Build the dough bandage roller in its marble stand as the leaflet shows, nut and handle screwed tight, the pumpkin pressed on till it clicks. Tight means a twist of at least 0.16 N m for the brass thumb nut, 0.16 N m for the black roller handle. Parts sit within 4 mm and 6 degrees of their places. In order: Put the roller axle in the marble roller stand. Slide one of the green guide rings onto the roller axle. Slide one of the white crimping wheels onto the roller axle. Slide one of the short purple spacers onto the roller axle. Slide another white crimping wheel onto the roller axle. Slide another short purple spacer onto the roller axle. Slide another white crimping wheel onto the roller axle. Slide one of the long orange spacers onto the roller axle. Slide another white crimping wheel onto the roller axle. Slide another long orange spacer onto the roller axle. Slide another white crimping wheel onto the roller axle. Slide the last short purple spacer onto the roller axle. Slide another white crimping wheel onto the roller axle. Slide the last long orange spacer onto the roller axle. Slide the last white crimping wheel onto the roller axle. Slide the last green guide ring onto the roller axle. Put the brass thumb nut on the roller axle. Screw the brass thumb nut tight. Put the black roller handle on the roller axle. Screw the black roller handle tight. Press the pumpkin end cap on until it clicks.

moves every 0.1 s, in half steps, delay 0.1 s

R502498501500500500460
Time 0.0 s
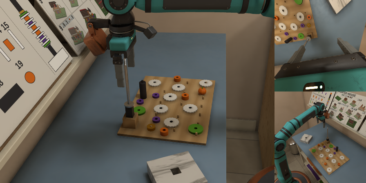C532 R483621474500600500478500402110

R506500506500498504460
R508504514503494511460
R517510528504490521460
R522514538506486531500
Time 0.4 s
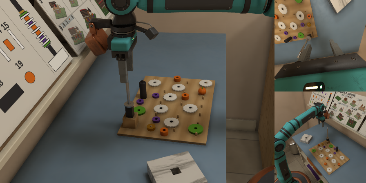C532 R483621475497600501480500402051

R528518548506484538500
R528520552506482542500
R530520553504480546500
R530520553504480546500
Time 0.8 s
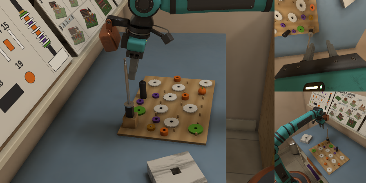C532 R487625483476597502489500401040

R528518552503478548500
R527518550501480547500
R524518548501480547500
R522518547500480546500
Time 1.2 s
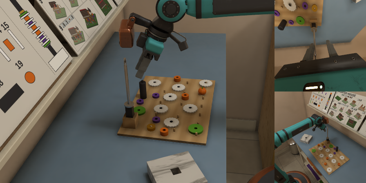C532 R491628491452588499502499400040

R516518541498480545500
R511518538495480545500
R501518531494482543500
R490516522495484538500
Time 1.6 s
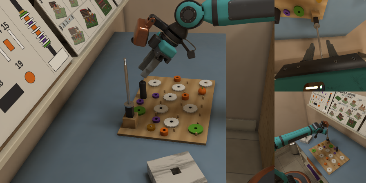C532 R493632498432572490514499401040

R479512513497486530500
R469510503496490523500
R471504498498494515500
R482502495
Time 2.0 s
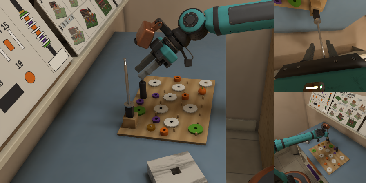C532 R489634500421559483522500402040

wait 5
R503496499
hold
hold
R503496499
hold
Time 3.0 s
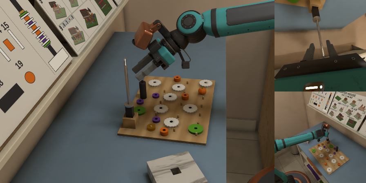C532 R488634500420558482522500402040

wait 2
R497498498
R490498497
R481500494
R474500493
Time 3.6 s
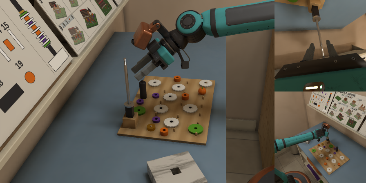C532 R487634499420558482522500402040

R466500490
R463500488499498502500
R465498489
R470498492
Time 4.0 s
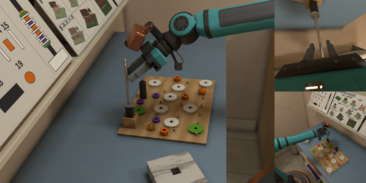C532 R481635498420557482522500403040

R481498496
hold
hold
R503496499500500500460
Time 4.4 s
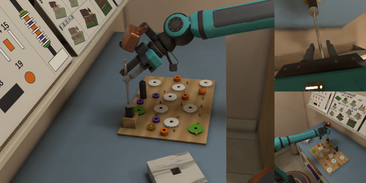C532 R478635497420557481523500403040

hold
hold
hold
hold
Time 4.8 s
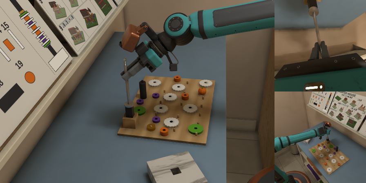C532 R478635497420557481523500403009

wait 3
R501478498
R501456498
R503422499
R506400494
R520404465499492502500
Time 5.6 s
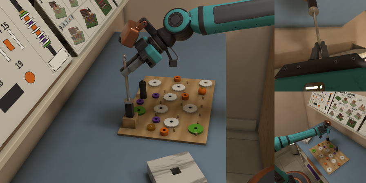C532 R478629497420558481523500403009

R535426430499482502500
R548460398499474502500
R556482383499470502500
R560500376500468500500
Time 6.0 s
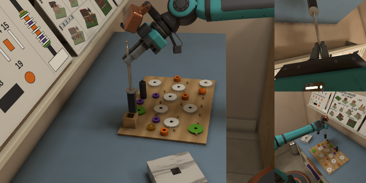C532 R482616488422557475530500405009

R561510374500466500500
R561514374500466500500
R560516376500468500500
R562518377500470500500
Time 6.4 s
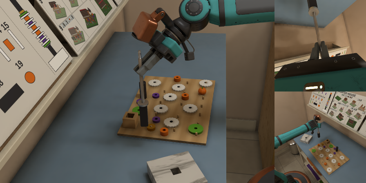C532 R492617468427557462547500412009

R562518377500470500500
R562520377498472499500
R559518382498474499500
R554518395498478499500
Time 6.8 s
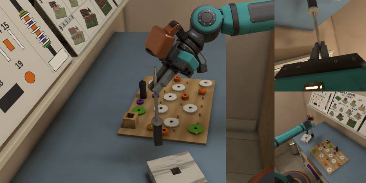C532 R501620447435557450561500420009

R548516410500484500500
R536512431499488502500
R528508449499492502500
R517504470
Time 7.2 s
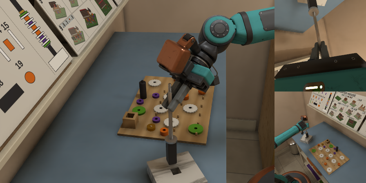C532 R510623431440557444568500427009

hold
hold
hold
R503502499
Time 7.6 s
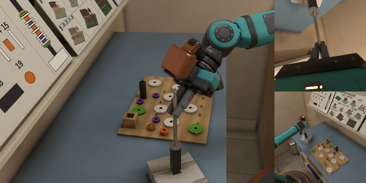C532 R511624427441557442570500428009

R503508499
R503512499501498498500
R503516502
R502518501
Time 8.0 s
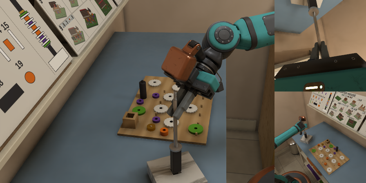C532 R512626427442557442570500429009

R502522501500500500500
R503532499
R503542499
R504542500
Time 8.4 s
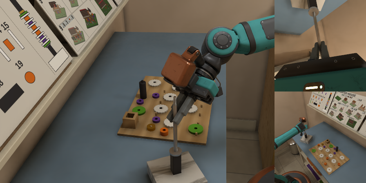C532 R511630427442557442570500429009

R504532500
hold
R503504499
hold
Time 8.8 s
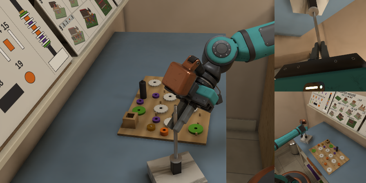C532 R512636427442557442570500429009

hold
R502498501500500500526
hold
hold
hold
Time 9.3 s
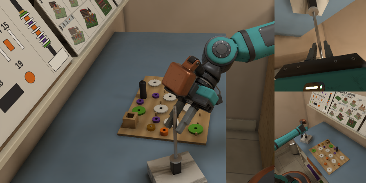C532 R512636427442557442570500429034

R510500508
R525498521
R544504545501500498500
R560512573502500497500
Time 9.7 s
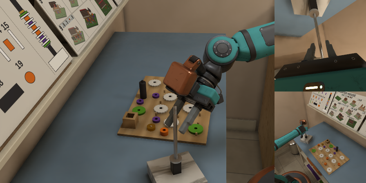C532 R513636429442557442570500429035

R564528595507500492500
R560544609510500490500
R552556616514500487526
R543566620516500484500
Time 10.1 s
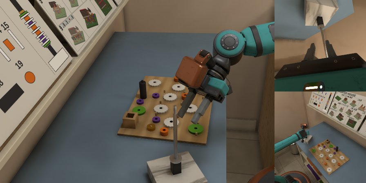C532 R523641445444561444570500429035

R538570620517500482500
R536574621518498480500
R535576618520498481500
R532582614520498481500
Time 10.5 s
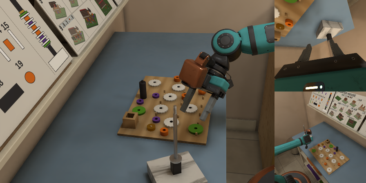C532 R529653465451571450571500430061

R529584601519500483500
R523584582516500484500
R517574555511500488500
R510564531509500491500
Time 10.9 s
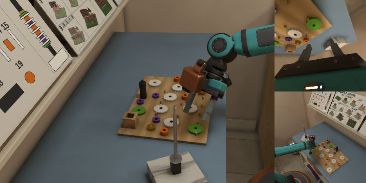C532 R534666481458579456571500430061

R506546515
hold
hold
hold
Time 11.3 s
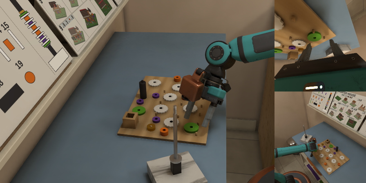C532 R534674484460582459571500430061

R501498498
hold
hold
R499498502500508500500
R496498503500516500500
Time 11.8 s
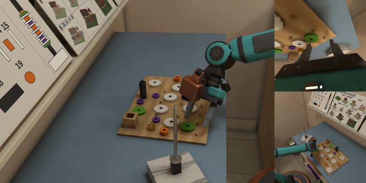C532 R534674484460582459571500430061

R493498505500528500500
R489498508500538500500
R487498511500546500500
R486498513500548500500
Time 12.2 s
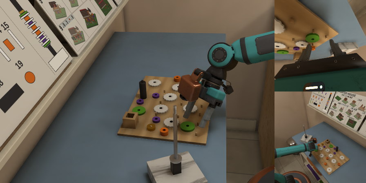C532 R533674485454582466559499419061

R486498513502550501500
R487496511502550501500
R488496509502550501500
R487496511500548500500
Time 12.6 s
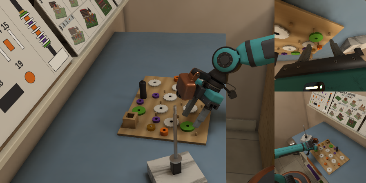C532 R530674487447582481533500406061

R490498510499544502500
R490498510499538502500
R493498508501530503500
R495496504502522501500
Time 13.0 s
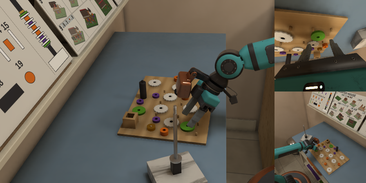C532 R528674488443582494509499400061

R499498502502514501500
hold
R502498501
hold
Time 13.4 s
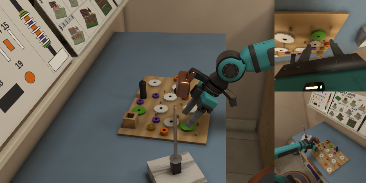C532 R527674489443582499501500400061

hold
R502504501
R502512501
R502524501
R503530499
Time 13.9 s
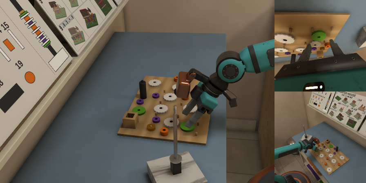C532 R528675489443582499501500400061

R503530499
R501526498
R500516500
R500508500
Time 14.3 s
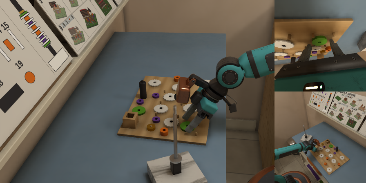C532 R528680489443582499501500400061

hold
R503498499500500500460
R503498499500500500460
R503498499500500500460
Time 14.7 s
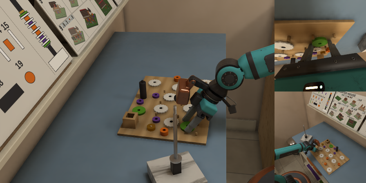C532 R527681489443582499501500400049

R502498501500500500490
R502498501500500500490
R502498501500500500490
hold
hold
hold
R501498498
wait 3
R503476499
R501450498
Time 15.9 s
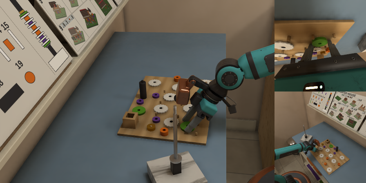C532 R527681489443582499501500400048

R497416485500502500500
R492394466500504500500
R488380448500506500500
R486374435500506500500
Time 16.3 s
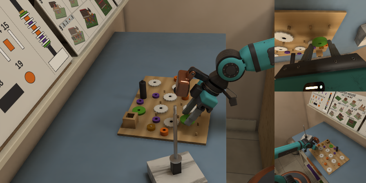C532 R527670487443582500500500400048

R483374428500506500500
R480376425498508499500
R478378424498508499500
R479378422497508501500
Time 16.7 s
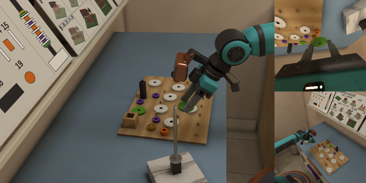C532 R524650476443582503496501400048

R480380420499508502500
R480382418499508502500
R476386411500508500500
R475394406500508500500
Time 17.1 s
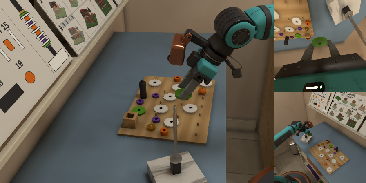C532 R521630463443582505491500400048

R472408398500508500500
R470428389500508500500
R472460390
R474490399499504502500
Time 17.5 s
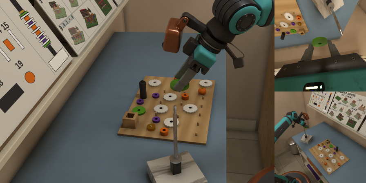C532 R516614447444582508486500401048

R480512420497502501500
R487520442
R493514467
R499508486500500500500
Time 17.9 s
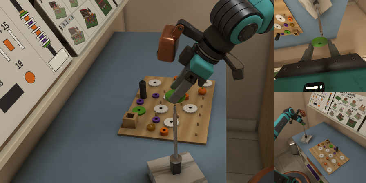C532 R512614432444582509484500401048

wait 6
R503496502
hold
hold
R502502501
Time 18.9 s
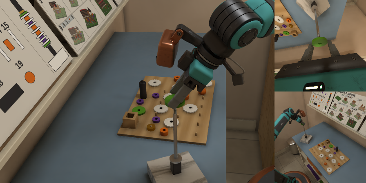C532 R512615430444582509484500401048

R501508503
R501518503
R503524502
R504530500
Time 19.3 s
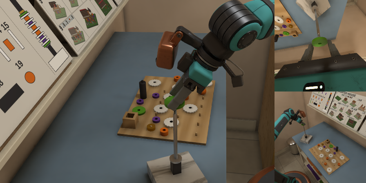C532 R512617430444582509484500401048

R504530500
R502528501
R502528501
R502526501
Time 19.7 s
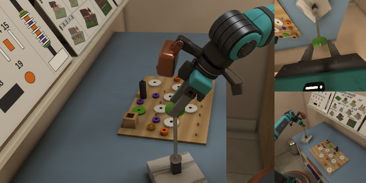C532 R512622430444582509484500401048

R503522499
R503514499
hold
hold
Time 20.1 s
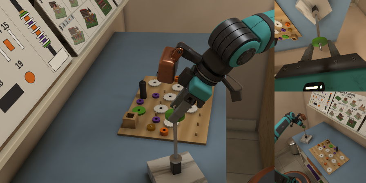C532 R512626430444582509484500401048

hold
R502500501501500507508
R502504501502500513500
R503510502504502525500
R503514502507502533500
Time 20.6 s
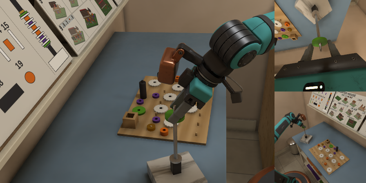C532 R512626430442581510484500401049

R503520502507500541508
R504524500507500545500
R504532500508500548500
R505536498508500548500
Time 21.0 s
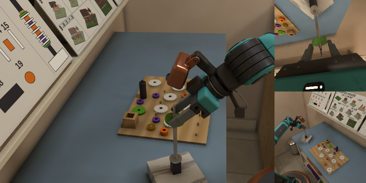C532 R512630430426566513483500402049

R505544498508498543500
R504550497507498533500
R503562499503498523500
R503574499
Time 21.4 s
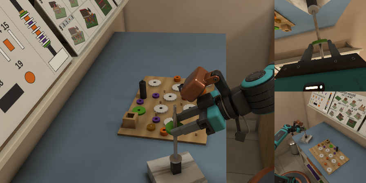C532 R512637430412545515483500401049

R503582499
R503582499
R503572499
R502560501
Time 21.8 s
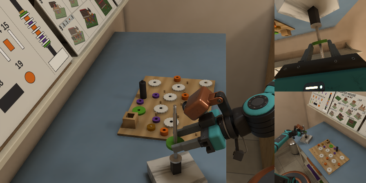C532 R512650430410540515483500401049

R502542501
R502526501
R502512501
hold
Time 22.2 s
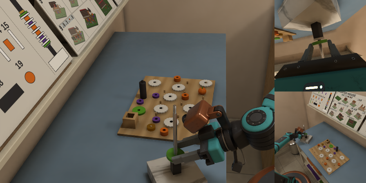C532 R512658430410541515484499401049

R503500502
hold
hold
R502498501500500500515
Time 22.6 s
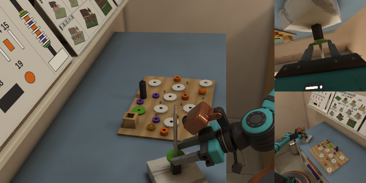C532 R512659430410541515484499401049

hold
hold
R503498499
R513494498
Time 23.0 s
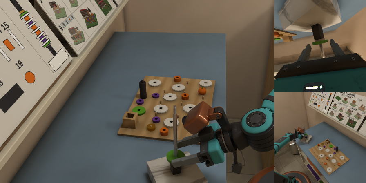C532 R512659430410541515484499401064

R531486494
R555476503501500498500
R575468521500502496500
R577472555499502490500
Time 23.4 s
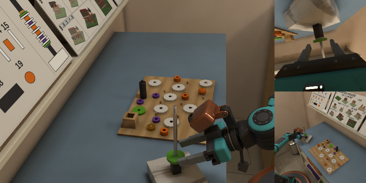C532 R518657430410541515483500401064

R565484589495502484500
R548496614496502479500
R533506626497504477500
R523510627497504477500
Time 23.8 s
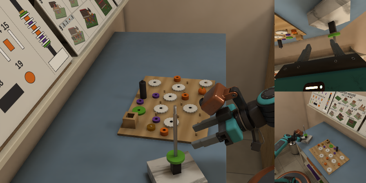C532 R528655445414549515482499402064

R516512623496504479500
R512512619496504482500
R509512615496504482500
R508512612498504483500
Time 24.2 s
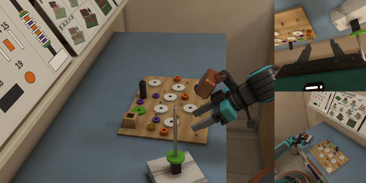C532 R530657465421560515481499402064

R508512612496504482500
R508512612496504482500
R507514614496504482500
R508518617497506480500
